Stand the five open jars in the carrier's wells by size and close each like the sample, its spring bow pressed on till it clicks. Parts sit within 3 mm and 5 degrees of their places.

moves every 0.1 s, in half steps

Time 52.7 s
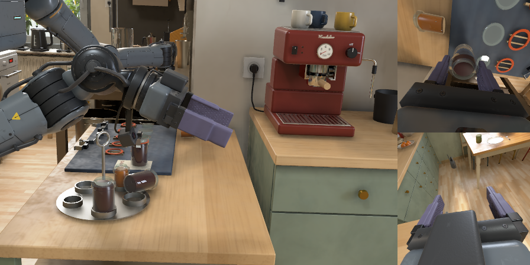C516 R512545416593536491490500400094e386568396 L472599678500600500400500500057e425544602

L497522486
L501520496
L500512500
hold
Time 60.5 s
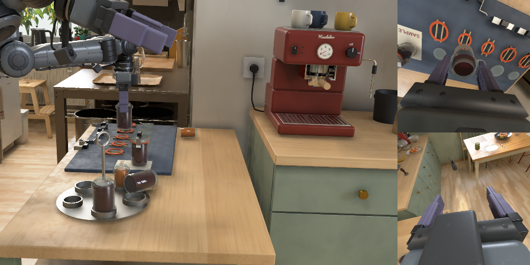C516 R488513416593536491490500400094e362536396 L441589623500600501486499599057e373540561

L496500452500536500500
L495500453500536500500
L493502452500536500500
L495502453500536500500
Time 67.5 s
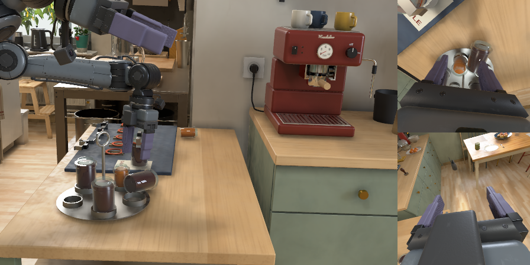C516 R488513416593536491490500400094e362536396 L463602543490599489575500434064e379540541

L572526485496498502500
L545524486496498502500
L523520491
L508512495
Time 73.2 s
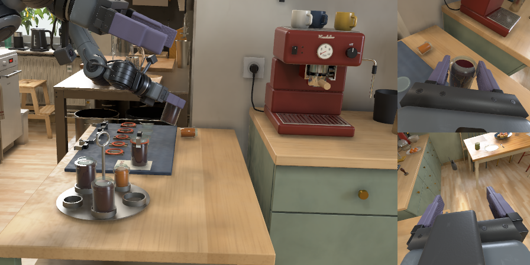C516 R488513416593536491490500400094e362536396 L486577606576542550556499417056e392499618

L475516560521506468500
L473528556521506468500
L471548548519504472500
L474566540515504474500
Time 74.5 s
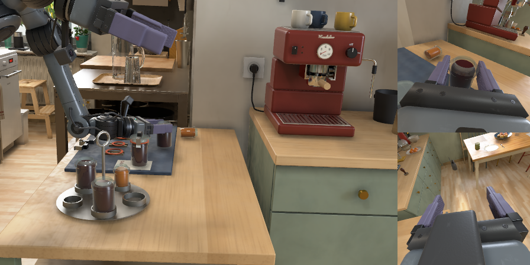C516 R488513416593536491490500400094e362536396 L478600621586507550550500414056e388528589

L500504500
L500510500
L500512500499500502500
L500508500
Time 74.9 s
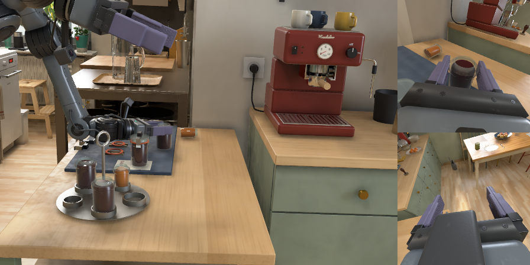C516 R488513416593536491490500400094e362536396 L478602621586508550550500414056e389529587

hold
L499502502
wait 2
L500500500
hold
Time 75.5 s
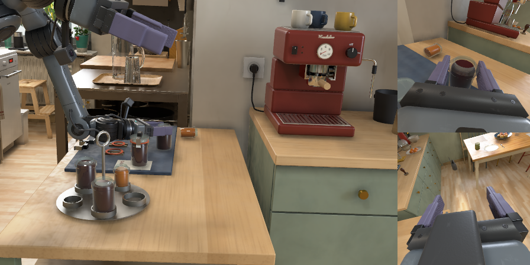C516 R488513416593536491490500400094e362536396 L478603621586508550550500414056e389529587

hold
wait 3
L500500500500500500513
hold
hold
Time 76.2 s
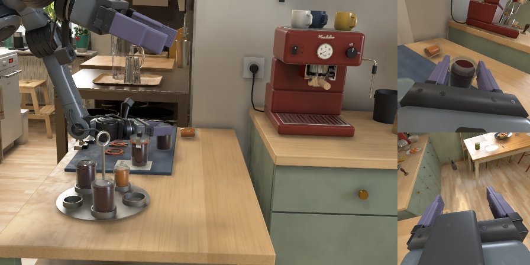C516 R488513416593536491490500400094e362536396 L478603621586508550550500414056e389529587

hold
hold
hold
hold
hold
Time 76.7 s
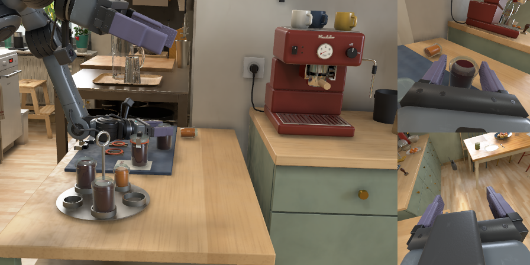C516 R488513416593536491490500400094e362536396 L478603621586508550550500414069e389529587

L500490500
L500476500499502502500
L502462504497504508500
L503454502494508513500
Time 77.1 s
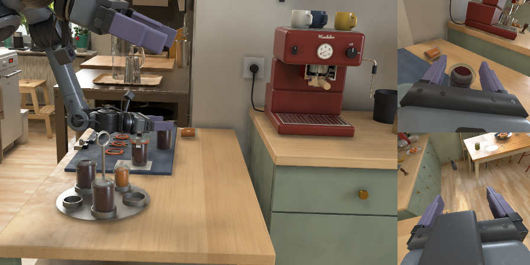C516 R488513416593536491491500400094e362536396 L478597621587513548549500413069e388523597

L504458501491512518500
L504468498487516523500
L502480497487516527500
L502488497486516529500
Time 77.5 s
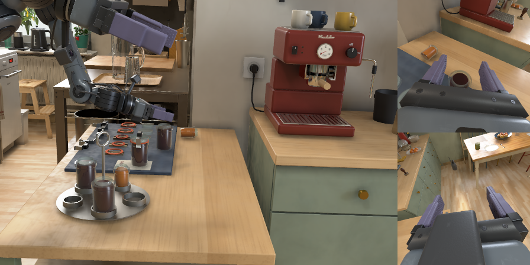C516 R488513416593536491491500400094e362536396 L479591621587533537539500408069e385506616

L503494495488518530500
L502498497489518528511
L501500498490518529500
L499502497490518529500
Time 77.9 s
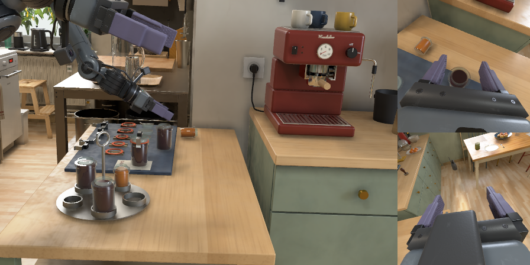C516 R488513416593536491491500400094e362536396 L479590620581554523526500404069e383492625

L499504497492516531500
L499506497494516532500
L498506499494516532500
L497506498494516532500
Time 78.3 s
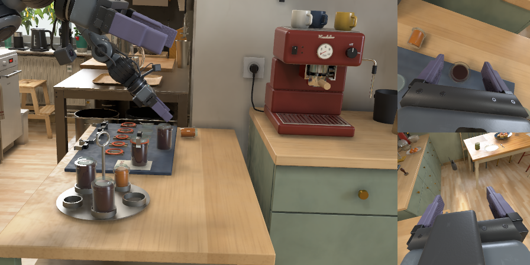C516 R488513416593536491490500400094e362536396 L479591620569572510514500401080e383484628

L497504501494516532500
L496504499496518531500
L496504499498518532500
L497504498498516532500
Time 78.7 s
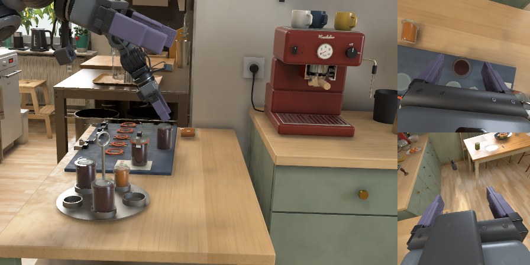C516 R488513416593536491490500400094e362536396 L478592619550586500501500400080e387481628

L498504499501516532500
L496504499503516533500
L494504501503516533500
L494502501504516531500
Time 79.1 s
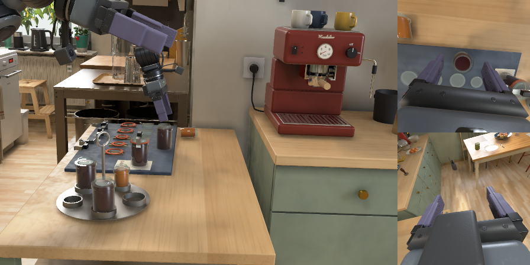C516 R488513416593536491490500400094e362536396 L477593620528596497489500401080e396482625

L494502501504516531500
L496502502504516531500
L496504502506514528500
L496506502506512523500
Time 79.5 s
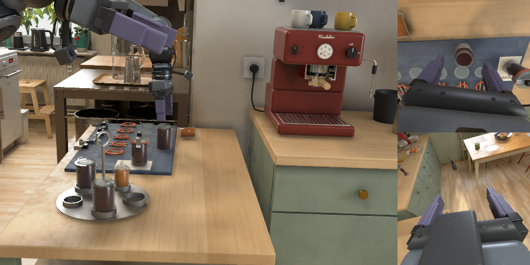C516 R488513416593536491490500400094e362536396 L476594620507600498478500403080e408483618

L497508501503508517500
L500508500502504511500
L499506502
hold
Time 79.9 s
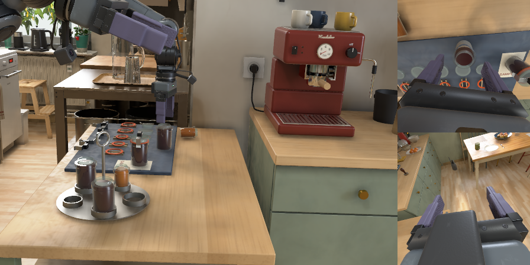C516 R488513416593536491490500400094e362536396 L476595620500600500475500403080e415485612

hold
hold
L500510500
L500520500
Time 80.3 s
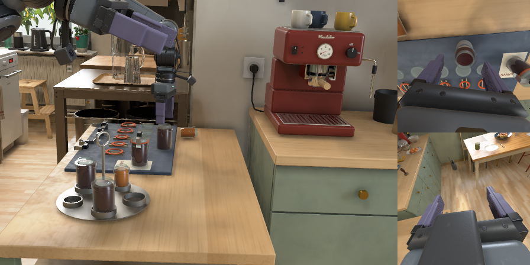C516 R488513416593536491490500400094e362536396 L476597620500600500475500403080e415485612

L499534497
L502542497
L499536497
L501524498
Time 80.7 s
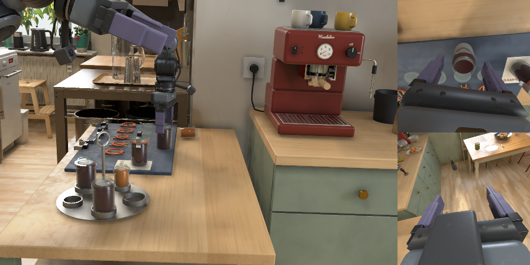C516 R488513416593536491490500400094e362536396 L476604620500600500475500403080e417490607

L500512500
hold
hold
L502500501500500500495
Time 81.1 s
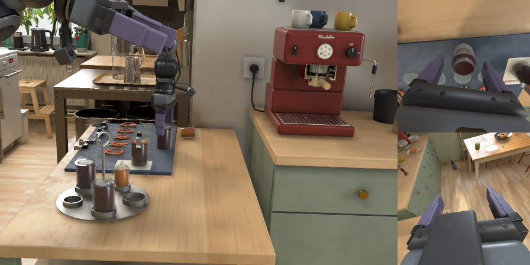C516 R488513416593536491490500400094e362536396 L476605620500600500475500403080e418491606

hold
L500500500
hold
L500500500500500500495
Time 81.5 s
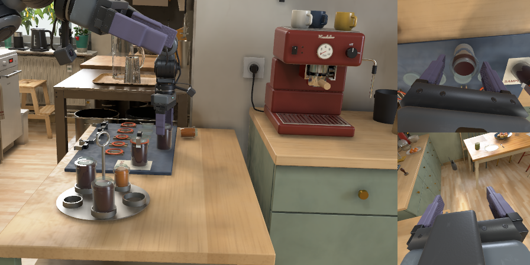C516 R488513416593536491490500400094e362536396 L476605620500600500475500403070e418491606

hold
L500500500500500500495
hold
L500500500500500500495
